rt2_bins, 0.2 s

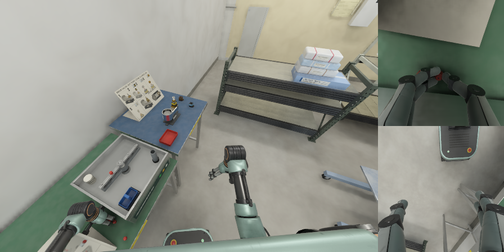R 396 -213 954, 0 0 -100, 0 100 0, 126, tips 0 -75 146, 12 74 147, -12 74 147. L 267 441 780, 0 0 -100, 39 92 0, 5, tips 0 10 145, 12 -9 146, -12 -14 146. Base. Camera 131 -4 1661, 67 -5 -74, -7 -100 0

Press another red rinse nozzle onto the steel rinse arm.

0 128 128 128 128 128 128 0 128 128 128 128 128 128 128 128 128 133 139 148 128 128 128 255 128 123 125 128 132 127 128 133 126 128 128 128
